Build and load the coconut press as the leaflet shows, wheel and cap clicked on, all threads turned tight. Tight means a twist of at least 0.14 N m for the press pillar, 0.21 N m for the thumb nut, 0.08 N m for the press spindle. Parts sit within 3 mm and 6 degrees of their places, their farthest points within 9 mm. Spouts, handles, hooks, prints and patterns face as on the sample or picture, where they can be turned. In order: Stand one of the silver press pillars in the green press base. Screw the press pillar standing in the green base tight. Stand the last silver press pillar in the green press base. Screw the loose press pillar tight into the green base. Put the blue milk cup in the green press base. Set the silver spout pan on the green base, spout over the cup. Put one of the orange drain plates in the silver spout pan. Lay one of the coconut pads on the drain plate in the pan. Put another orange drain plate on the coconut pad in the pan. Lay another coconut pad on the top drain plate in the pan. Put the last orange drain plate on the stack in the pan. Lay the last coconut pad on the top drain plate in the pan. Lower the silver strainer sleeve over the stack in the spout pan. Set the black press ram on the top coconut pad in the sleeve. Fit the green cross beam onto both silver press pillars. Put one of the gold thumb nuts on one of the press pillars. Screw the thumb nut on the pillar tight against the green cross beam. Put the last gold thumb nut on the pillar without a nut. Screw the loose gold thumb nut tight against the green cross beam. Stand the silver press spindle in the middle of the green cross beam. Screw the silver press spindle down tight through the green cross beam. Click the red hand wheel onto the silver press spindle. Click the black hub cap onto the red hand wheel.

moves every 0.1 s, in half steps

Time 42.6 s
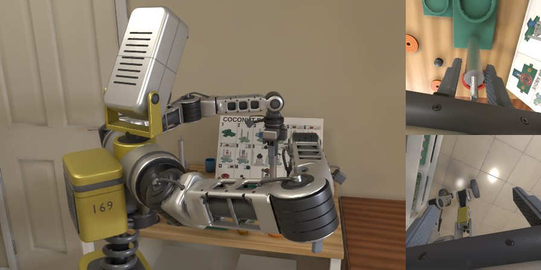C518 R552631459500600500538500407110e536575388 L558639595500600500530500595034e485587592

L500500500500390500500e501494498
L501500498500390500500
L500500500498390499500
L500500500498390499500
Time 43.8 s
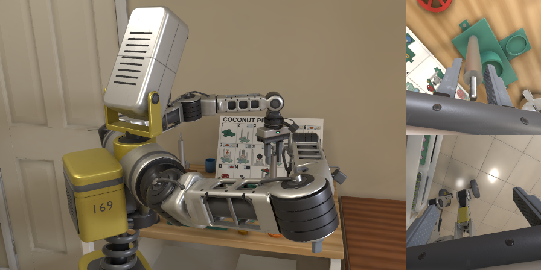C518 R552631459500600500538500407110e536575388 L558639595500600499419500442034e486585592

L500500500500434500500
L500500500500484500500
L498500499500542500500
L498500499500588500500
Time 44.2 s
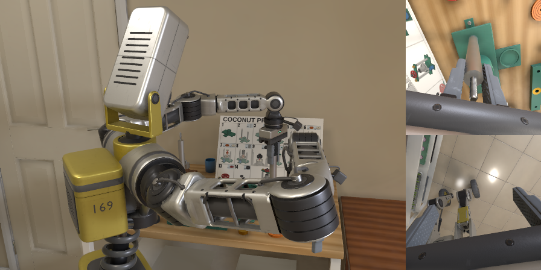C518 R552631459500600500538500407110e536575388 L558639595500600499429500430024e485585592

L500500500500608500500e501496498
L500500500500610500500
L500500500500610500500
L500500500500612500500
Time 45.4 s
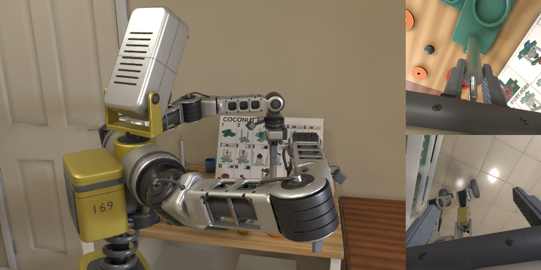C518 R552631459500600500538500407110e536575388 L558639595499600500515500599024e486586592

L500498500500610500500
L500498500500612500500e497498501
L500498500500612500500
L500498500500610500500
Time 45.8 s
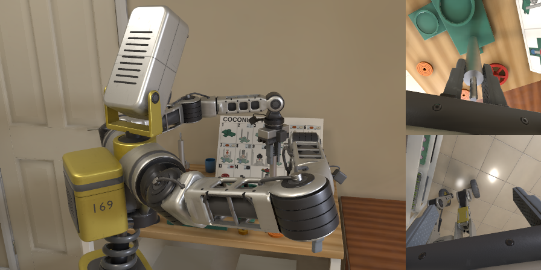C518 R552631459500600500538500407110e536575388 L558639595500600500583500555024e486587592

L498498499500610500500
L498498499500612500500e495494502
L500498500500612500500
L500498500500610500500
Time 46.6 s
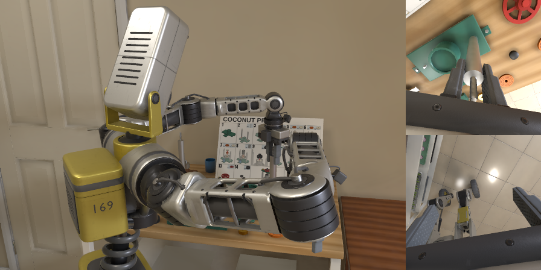C518 R552631459500600500538500407110e536575388 L558639595500600500547500411024e485588592

L500498500500564500500
L498498499500522500500
L498498499500504500500
hold
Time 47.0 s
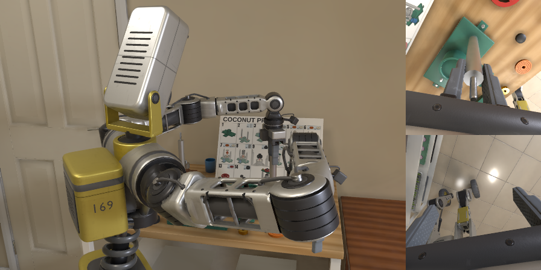C518 R552632459500600500538500407110e536575388 L558639595500600500519500402024e485588592

L500498500500500500510
L500498500500498500500
L500500500500490500500
L500502500500452500500
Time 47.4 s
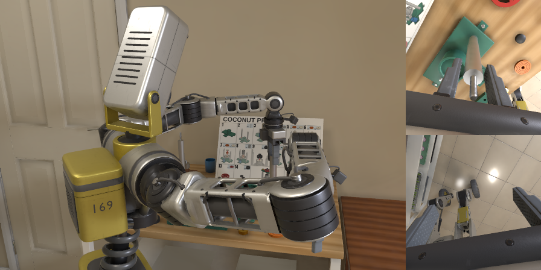C518 R552631459500600500538500407110e536575388 L558639595500600500522500403034e485588592

L500502500500412500500
L500500500500394500500e498492499
L500500500500390500500
L500500500500390500500
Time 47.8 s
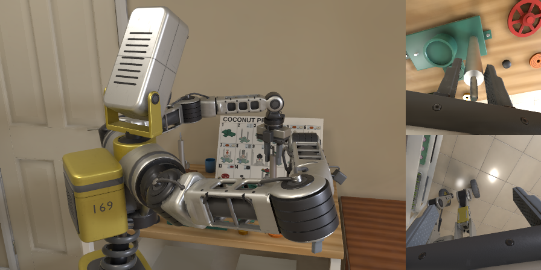C518 R552632459500600500538500407110e536575388 L558639595500600500582500442034e485587592

L500502500500390500500
L500500500500388500500
L498498499500388500500e500494500
L498500499500390500500
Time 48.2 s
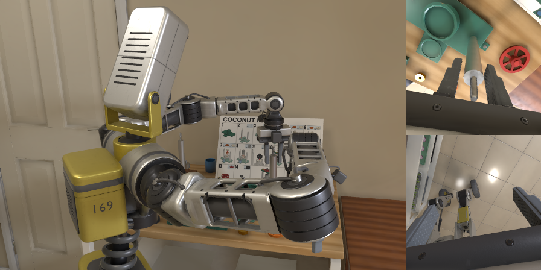C518 R552631459500600500538500407110e536575388 L558639595500600501597500522034e486587592

L500500500498390499500
L500502500498390499500e500496500
L500500500500390500500
L500498500500390500500
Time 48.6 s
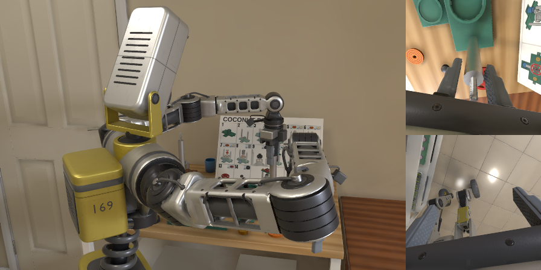C518 R552632459500600500538500407110e536575388 L557639595500600500549500587034e485586592

L500500500500390500500
L500500500500388500500e498496499
L500500500500388500500
L500500500500390500500
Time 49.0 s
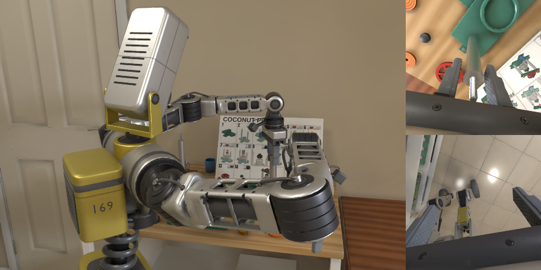C518 R552631459500600500538500407110e536575388 L557639595500600500468499595034e486586592

L500500500500390500500
L501500498498390499500e500494500
L500500500498390499500
L500500500500390500500
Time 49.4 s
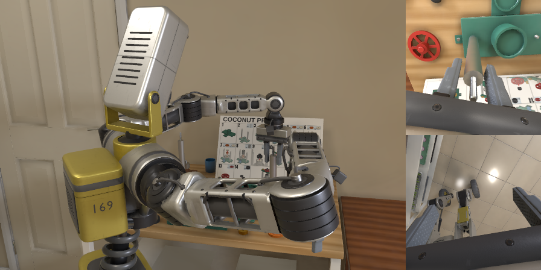C518 R552631459500600500538500407110e536575388 L558639594500600500409500541034e486586592

L500500500500390500500
L500500500500390500500e500496500
L500500500500388500500
L500500500500388500500
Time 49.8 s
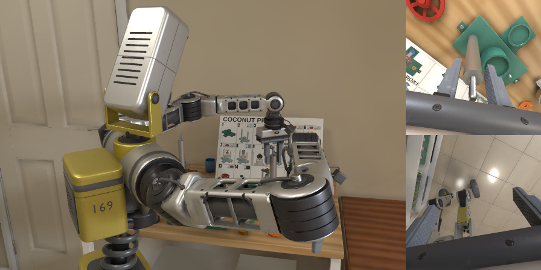C518 R552632459500600500538500407110e536575388 L558639595500600500408500460034e486586592

L500500500500398500479e496494500
L500500500500436500500
L500498500500482500500
L498500499500540500500
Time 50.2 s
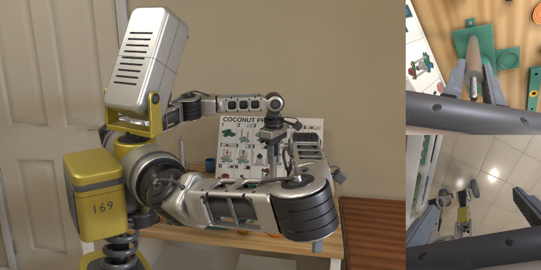C518 R552631459500600500538500407110e536575388 L558639595500600500438500422024e486585592

L500500500500588500500
L500500500500608500500
L498500499500612500500e497498501
L498498499500612500500
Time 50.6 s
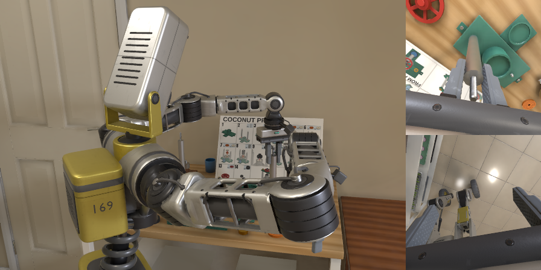C518 R552631459500600500538500407110e536575388 L558639595500600500401500484024e486586592

L500498500500612500500
L500498500500610500500
L498498499500610500500e500498500
L498498499500612500500
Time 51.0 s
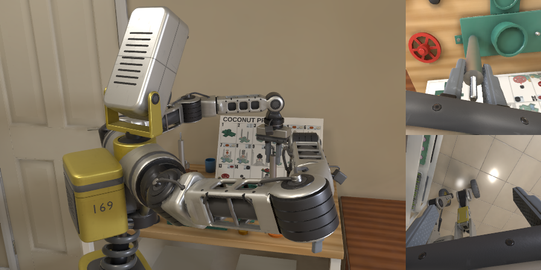C518 R552632459500600500538500407110e536575388 L558639595500600500422500562024e486586592

L500498500500612500500
L500498500500610500500
L500498500500610500500e498494499
L500498500500612500500
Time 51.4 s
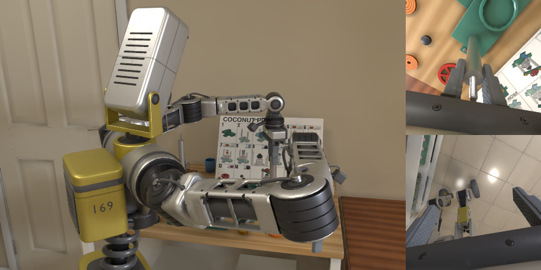C518 R552631459500600500538500407110e536575388 L558639595500600500494500600024e486586592

L500498500500612500500
L500498500500610500500
L498498499501610498500
L498498499501612498500e496496505
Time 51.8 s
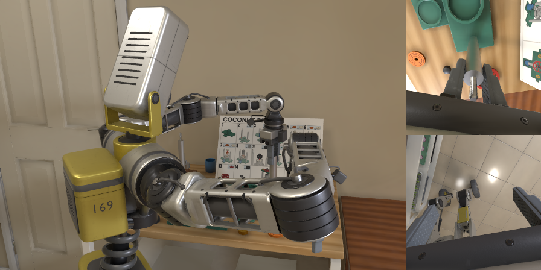C518 R552631459500600500538500407110e536575388 L558639595500600500570500571024e486587592

L500498500500612500500
L500498500500612500500
L500498500501612498500
L500498500501610498500
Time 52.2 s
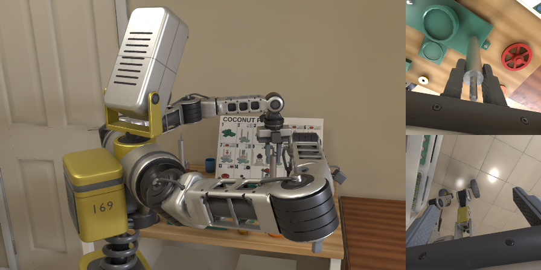C518 R552631459500600500538500407110e536575388 L558639595500600500600500495024e486588592

L500498500500610500500e496496500
L500498500500612500500
L500498500500612500500
L500498500500610500500
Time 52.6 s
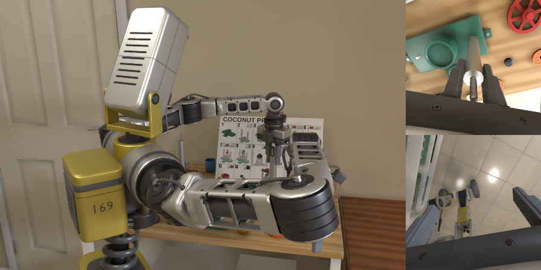C518 R552631459500600500538500407110e536575388 L558639595500600500563500423024e486588592

L498498499500604500500e497494501
L498498499500566500500
hold
hold
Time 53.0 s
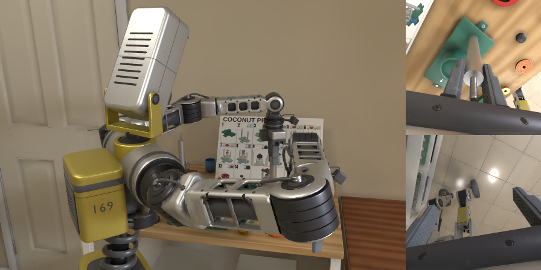C518 R552632459500600500538500407110e536575388 L558639595500600500519500402024e485587592

hold
L500498500500498500510
L500498500500490500500
L500500500500456500500
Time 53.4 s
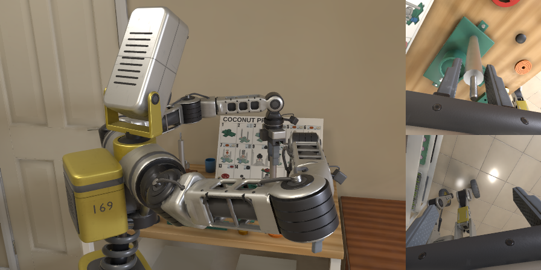C518 R552631459500600500538500407110e536575388 L558639595500600500522500402034e486587592

L500502500500418500500
L500502500500400500500
L500500500500396500500
L500500500500396500500e498494499
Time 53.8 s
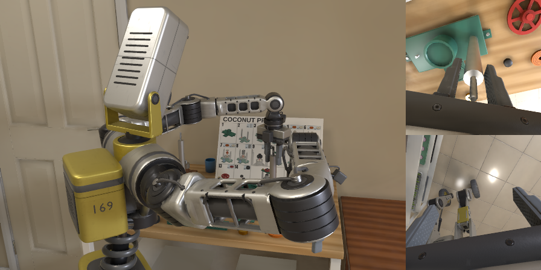C518 R552631459500600500538500407110e536575388 L558639595500600500579500439034e486588592

L500500500500396500500
L500500500500396500500
L500500500500396500500
L500500500500396500500e500498500
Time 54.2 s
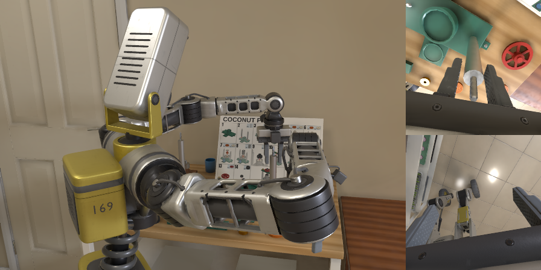C518 R552631459500600500538500407110e536575388 L558639595500600500599500512034e486588592

L498500499500396500500
L498500499500396500500
L500502500500396500500e501498498
L500500500500396500500
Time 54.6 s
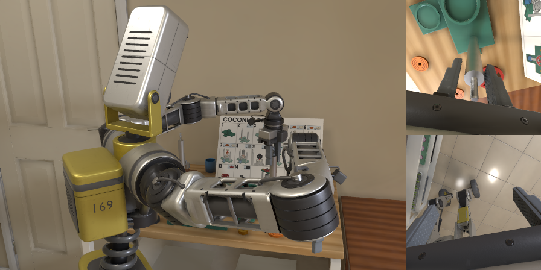C518 R552632459500600500538500407110e536575388 L557639595500600501562500579034e486587592

L500498500500396500500
L500500500500396500500e501494498
L500502500498396499500
L500500500500396500500
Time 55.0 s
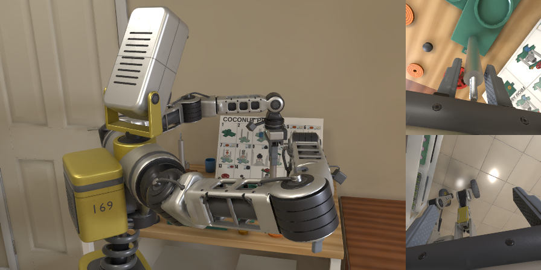C518 R552631459500600500538500407110e536575388 L558639595500600500488500599034e486586592

L500500500500396500500
L501500498500396500500e498496499
L500500500500396500500
L500498500500396500500
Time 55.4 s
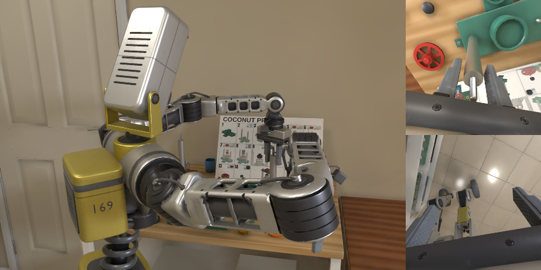C518 R552631459500600500538500407110e536575388 L558639594499600500421499562034e486586591

L500500500500396500500e496494500
L500500500500396500500
L500498500500396500500
L500500500500396500500
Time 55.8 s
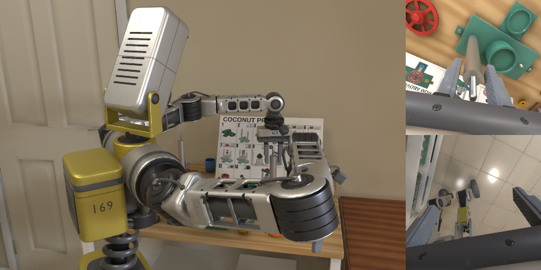C518 R552631459500600500538500407110e536575388 L558639594499600500401499488034e486586591

L500502500501404498479
L500500500501438498500
L500500500500482500500e501490498
L498500499500538500500
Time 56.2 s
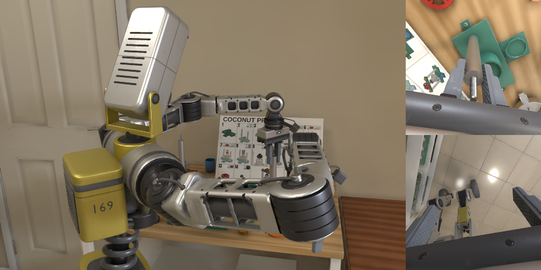C518 R552631459500600500538500407110e536575388 L558639595500600500416500445024e486585592

L498500499500582500500
L500500500500600500500
L500500500500604500500
L500500500500604500500
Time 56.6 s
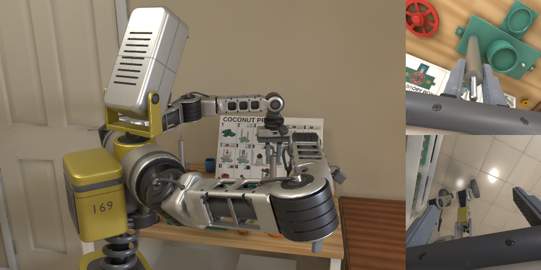C518 R552631459500600500538500407110e536575388 L558639595500600500401500510024e486586592

L500500500500604500500e503496499
L500498500500602500500
L500498500502602501500
L500498500500604500500
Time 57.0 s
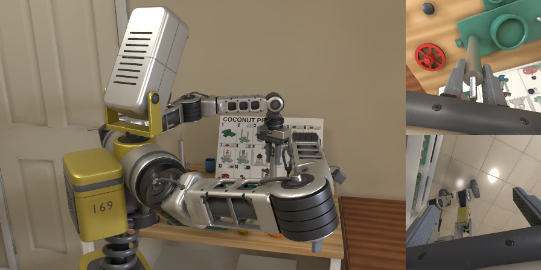C518 R552631459500600500538500407110e536575388 L558639595500600500436500577024e486586592

L500498500500604500500
L500498500502602501500e501496498
L500498500500602500500
L500498500500604500500
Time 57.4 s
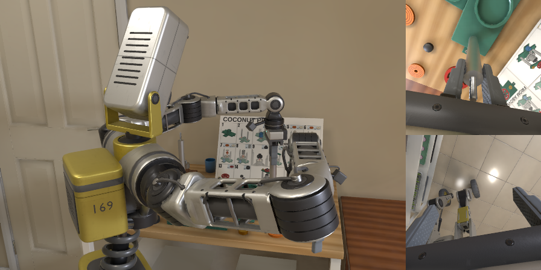C518 R552632459500600500538500407110e536575388 L558639595500600500508500600024e486587592

L500498500501604498500
L500498500501602498500e497496503
L501498498501602498500
L501498498501604498500
